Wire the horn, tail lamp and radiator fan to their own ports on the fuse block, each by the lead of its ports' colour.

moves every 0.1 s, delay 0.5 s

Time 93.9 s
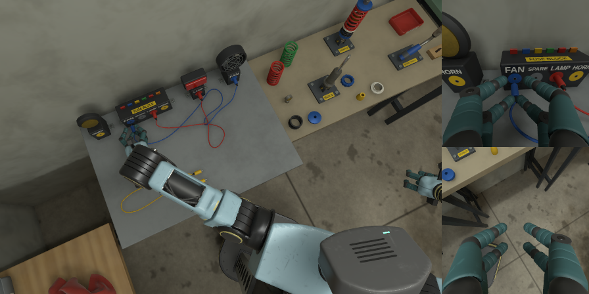C575 R672745289505589545599500489025t519479631i519521631m481521631r481479631e687687191 L412764337466534588593500536024t519520631i519480631m481492631r481509632e452672283

L498499504
L497500505
L497500506m500502499r500496498
L496500508m500504498r500494496
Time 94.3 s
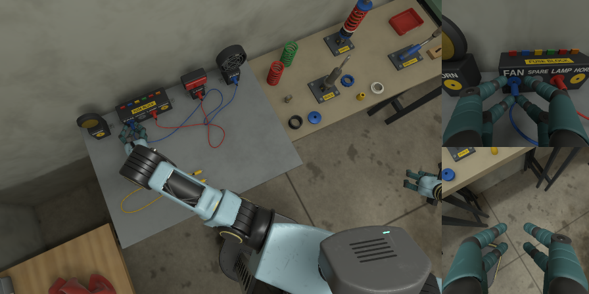C575 R672745289505589545599500489025t519479631i519521631m481521631r481479631e687687191 L412764339467534588594500535024t519520631i519480631m481492631r481509632e452672283

L495500510m500505497r500491495
L494500512m500508496r500489494
L495500513m500509496r500486493
L495501511m500511497r500486494
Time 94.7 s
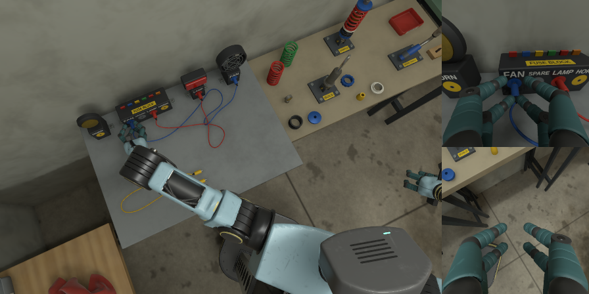C575 R672745289505589545599500489025t519479631i519521631m481521631r481479631e687687191 L411764340467535588594500535024t519520631i519480631m481492631r481509632e452672283

L497500506
L499500502
L500500500
L501500498
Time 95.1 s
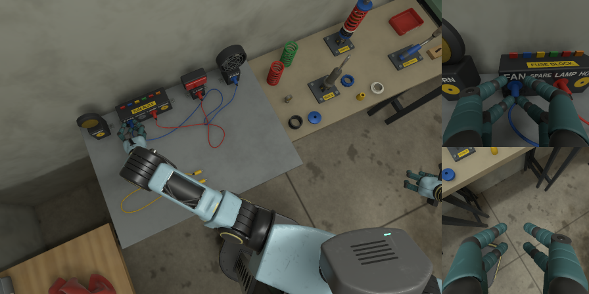C575 R672745289505589545599500489025t519479631i519521631m481521631r481479631e687687191 L410764342467535587594500535024t519520631i519480631m481492630r481509630e451673283

L502500497
L502500497
Lm500503499r500496499
Lm500505498r500494499
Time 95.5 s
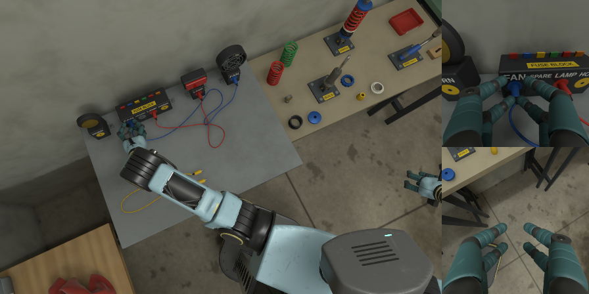C575 R672745289505589545599500489025t519479631i519521631m481521631r481479631e687687191 L410764342467535587593500536024t519520631i519480631m481492630r481510630e451673283

Lm500507496r500491498
Lm500509495r500488496
Lm500511494r500486494
L500499498m500514493r500485492
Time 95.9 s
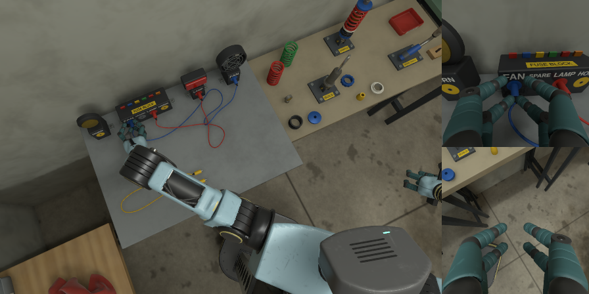C575 R672745289505589545599500489025t519479631i519521631m481521631r481479631e687687191 L411764342467535588594501535024t519520631i519480631m481491631r481509631e451673283

hold
hold
L501497497m500488500r500514500
L503493494m500486500r500517500
L509486485500504500500m500484500r500518499
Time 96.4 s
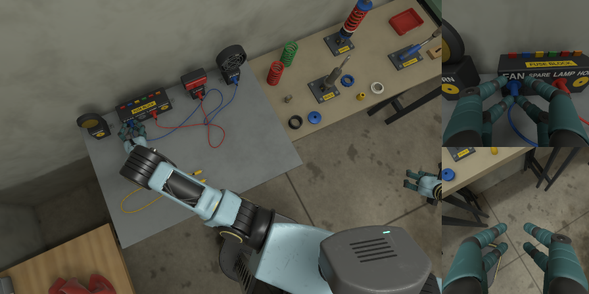C575 R672745289505589545599500489025t519479631i519521631m481521631r481479631e687687191 L411764342467534588594501535024t519520631i519480631m481490631r481508632e451673283

L515480477500508500500m500492500r500508500
L523479467500515500500m500499500r500501500
L530481462499521500500m500503500r500497501
L535486460499526500500
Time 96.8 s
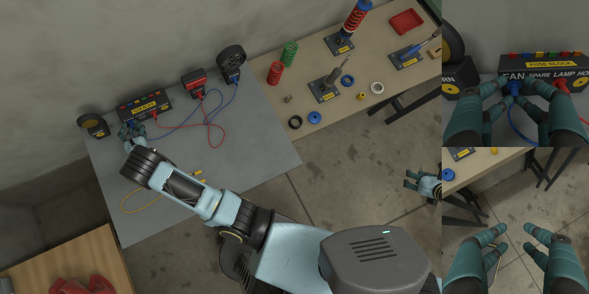C575 R671745289505589545599500489025t519479631i519521631m481521631r481479631e687687191 L411764341467534588594500535024t519520631i519480631m481488631r481511631e451673283

L537491461499529499500r500498500
L537496463500531499500
L536498464500532499500
L536500466499533499500
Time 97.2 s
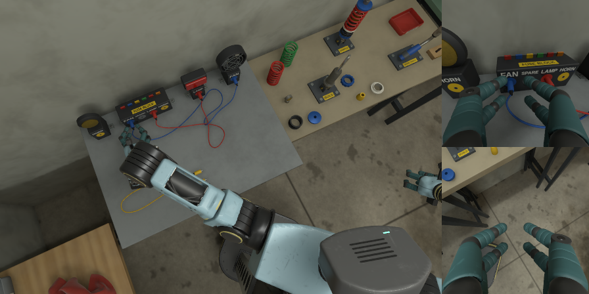C575 R672745289505589545599500489025t519479631i519521631m481521631r481479631e687687191 L416759334475535590597501526024t519520631i519480631m481477631r481523631e453668284

L535501466499533500500
L535501468499533500500
L535501468499533500500
L535500468499533500500
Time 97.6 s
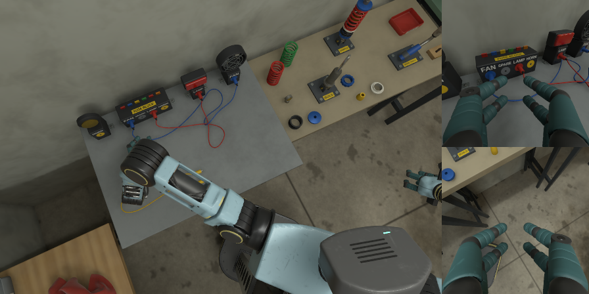C575 R672745289505589545599500489025t519479631i519521631m481521631r481479631e687687191 L428756322504536593600501496024t519520631i519480631m481479631r481521631e454666285

L535500468499533500500
L536501467499532500500
L538502466499532500500
L540503465500531500500
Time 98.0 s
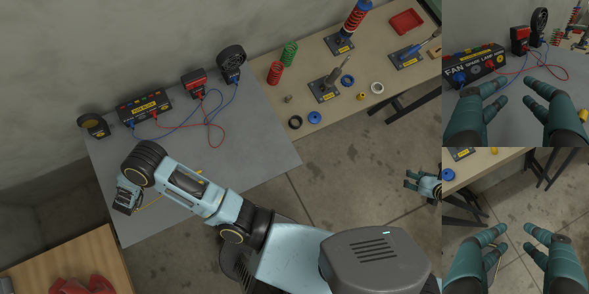C575 R672745289505589545599500489025t519479631i519521631m481521631r481479631e687687191 L440756312536537586592501461024t519520631i519480631m481479631r481521631e453669285

L541505466500530500500
L539509469500526500500
L534513475499521500500
L527515482500515500500
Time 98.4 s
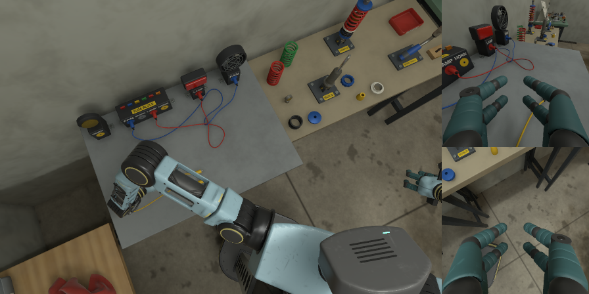C575 R672745289505589545599500489025t519479631i519521631m481521631r481479631e687687191 L452756301563538568573500432024t519520631i519480631m481480631r481520631e453671285

L520516488
L514514493500505500500
L509512496
L505509498
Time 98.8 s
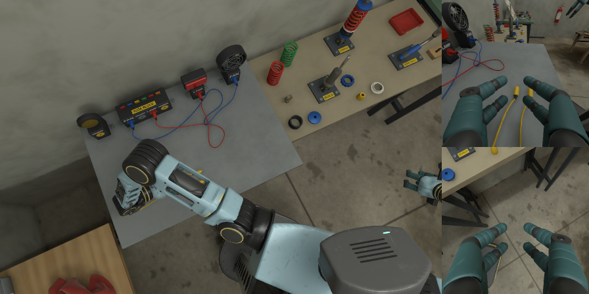C575 R672745289505589545599500489025t519479631i519521631m481521631r481479631e687687191 L465758291580539546549500413024t519520631i519480631m481480631r481520631e454671286

L503507499
hold
L501503500
hold
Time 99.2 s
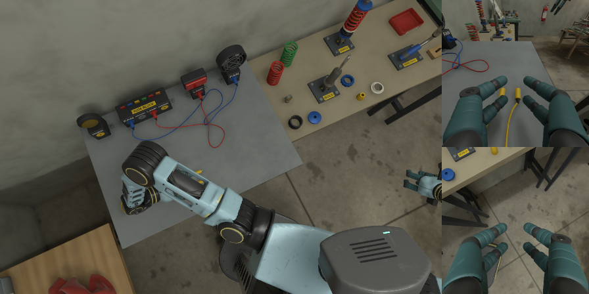C575 R672745289505589545599500489025t519479631i519521631m481521631r481479631e687687191 L472763287584539537540500408024t519520631i519480631m481480631r481520631e453673286

hold
hold
L502501499
L504503500
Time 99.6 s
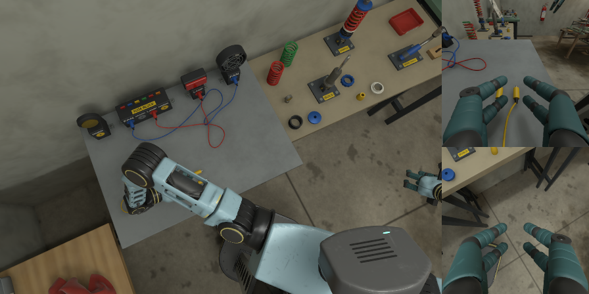C575 R672745289505589545599500489025t519479631i519521631m481521631r481479631e687687191 L473766287585539537540500408024t519520631i519480631m481480631r481520631e452675285

L508508501
L511513502
L510516501
L507515500
L503513500
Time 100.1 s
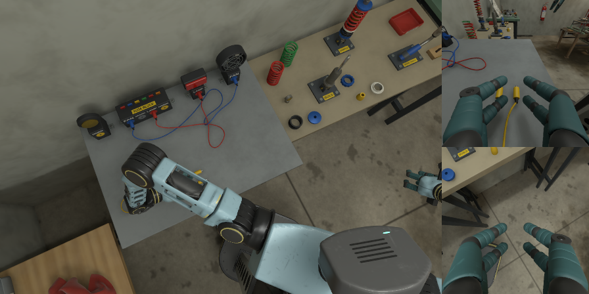C575 R672745289505589545599500489025t519479631i519521631m481521631r481479631e687687191 L473766287585539536540500408024t519520631i519480631m481480631r481520631e452675285

L501510499
L500507499
hold
hold
